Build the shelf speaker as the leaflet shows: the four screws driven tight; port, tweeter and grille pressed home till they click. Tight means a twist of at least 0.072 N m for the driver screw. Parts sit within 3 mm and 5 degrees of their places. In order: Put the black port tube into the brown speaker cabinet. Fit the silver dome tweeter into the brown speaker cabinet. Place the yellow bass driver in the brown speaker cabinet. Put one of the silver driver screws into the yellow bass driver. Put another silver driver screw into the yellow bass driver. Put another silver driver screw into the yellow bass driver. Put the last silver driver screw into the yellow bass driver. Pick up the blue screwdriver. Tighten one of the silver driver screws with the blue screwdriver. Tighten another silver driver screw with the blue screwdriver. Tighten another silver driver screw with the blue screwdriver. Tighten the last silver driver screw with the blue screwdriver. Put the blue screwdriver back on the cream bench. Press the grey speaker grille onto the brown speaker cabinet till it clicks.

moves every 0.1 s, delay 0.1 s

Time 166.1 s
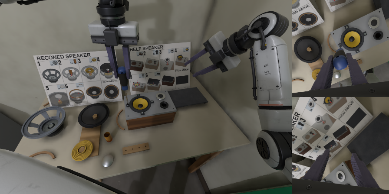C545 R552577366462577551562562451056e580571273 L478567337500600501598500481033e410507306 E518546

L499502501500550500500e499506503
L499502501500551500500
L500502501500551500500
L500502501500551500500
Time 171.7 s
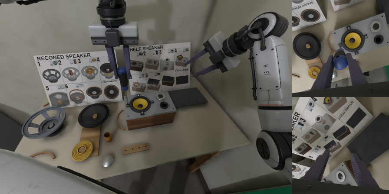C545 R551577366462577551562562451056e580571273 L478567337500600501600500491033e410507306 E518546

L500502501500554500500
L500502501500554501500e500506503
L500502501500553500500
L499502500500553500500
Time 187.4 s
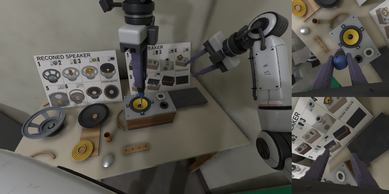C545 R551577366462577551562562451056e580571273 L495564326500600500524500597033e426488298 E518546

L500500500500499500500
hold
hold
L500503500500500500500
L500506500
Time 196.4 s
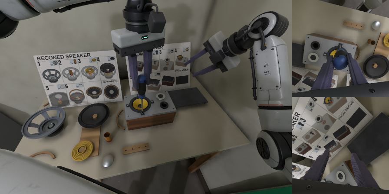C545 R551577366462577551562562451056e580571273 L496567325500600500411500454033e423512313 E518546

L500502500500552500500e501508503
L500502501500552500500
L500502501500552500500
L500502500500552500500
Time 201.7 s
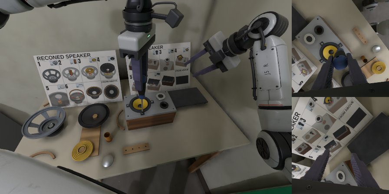C545 R551577366462577551562562451056e580571273 L496567325500600500456500410033e422509312 E518546

L500502501500554500500
L500502501500553500500
L500502500500553500500
L500502500500554500500e501508503
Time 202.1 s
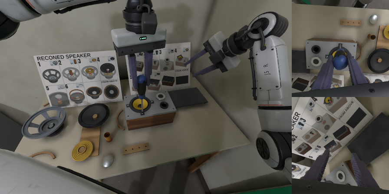C545 R551577366462577551562562451056e580571273 L496568325500600500405500469033e423513314 E518546

L500502500500554500500
L500502501500554500500
L500502501500554500500e502508503
L500502500500553500500
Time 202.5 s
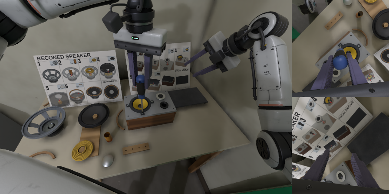C545 R551577366462577551562562451056e580571273 L496568325500600500412500548033e423517315 E518546

L500502500500549500500
L500502500500531500500
L500502500500512500500
hold
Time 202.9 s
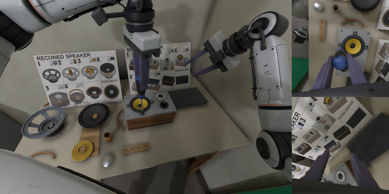C545 R551577366462578551562562451056e580571273 L496567325500600500459500591033e424519316 E518546

hold
L500500501
L500498501499497500500
L500497500500478500500e498494498
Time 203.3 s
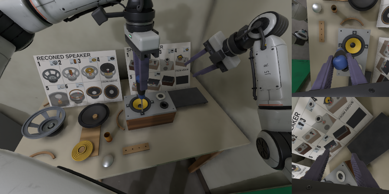C545 R551577366462578551562562451056e580571273 L496567325499600500461500592033e424519316 E518546

L500498500500458500500
L499499500500449500500
L500500500500448499500e497491496
L500500500500448499500
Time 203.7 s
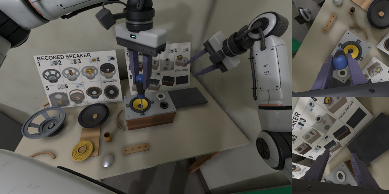C545 R551577366462578551562562451056e580571273 L496567325500600499414500551033e424517315 E518546

L500499500500448500500
L500500500500448500500
L501500500500448500500e499490496
L500500500500447500500
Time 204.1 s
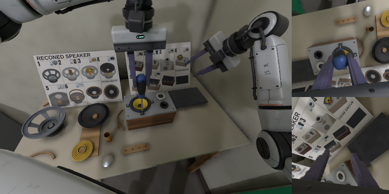C545 R551577366462578551562562451056e580570273 L496567325500600500403500475033e423514314 E518546

L500499500500447500500
L500500500500448500500
L500500500500448500500e499489495
L500499500500448499500
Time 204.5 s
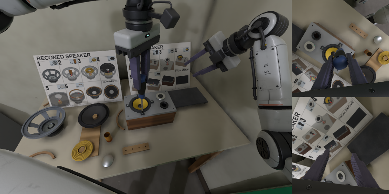C545 R551577366462578551562562451056e580571273 L496567325500600500451500413033e422510312 E518546

L500499500501448500500
L500500500500448500500
L500500500500448500500e500488494
L500500500500447500500
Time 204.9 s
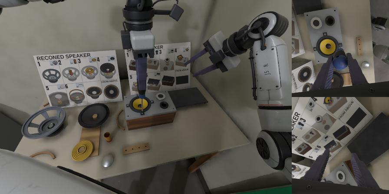C545 R551577366462578551562562451056e580571273 L496567326500600500529500404033e422506310 E518546

L500499499500447500500
L500499500500448500500
L500500500500448500500e502487492
L500500500501448500500
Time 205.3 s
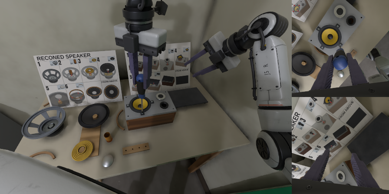C545 R551577366462578551562562451056e580571273 L496567325500600500589500454033e422501307 E518546

L500499500501448500500
L500499500500448500500
L500500500500451500500
L500502500500470500500e503492495
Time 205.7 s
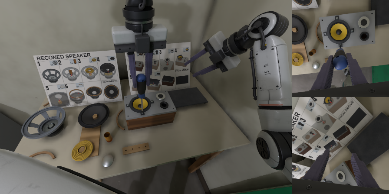C545 R551577366462578551562562451056e580571273 L496567326500600500595500531033e424495304 E518546

L499504500500494500500
L500503500500521500500
L500502500500542500500
L500502500500551500500
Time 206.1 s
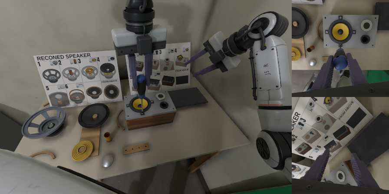C545 R551577366462577551562562451056e580571273 L496568326500600501597500526033e424495304 E518546

L499502500500553500500e497512507
L499502500500553500500
L500502501500553500500
L500502501500554501500
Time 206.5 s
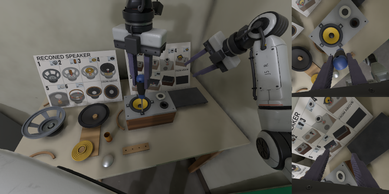C545 R551577366462577551562562451056e580571273 L496567325500600501587500450033e422500307 E518546

L500502501500554500500e499510506
L499502500500553500500
L499502500500553500500
L500502501500553500500
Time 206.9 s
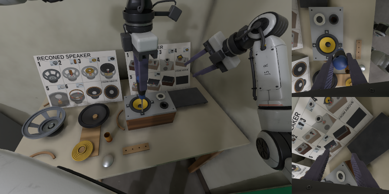C545 R551577366462577551562562451056e580571273 L496568325500600501524501403033e422504309 E518546

L500502501500553500500e500509504
L500502501500554500500
L500502500500554500500
L500502501500553500500
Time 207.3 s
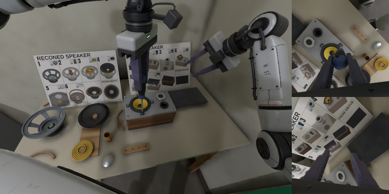C545 R551577366462577551562562451056e580571273 L496568325500600500447500415033e422509312 E518546

L499502501500553500500e499510504
L500502500500553500500
L500502500500553500500
L500502500500554500500e501508503
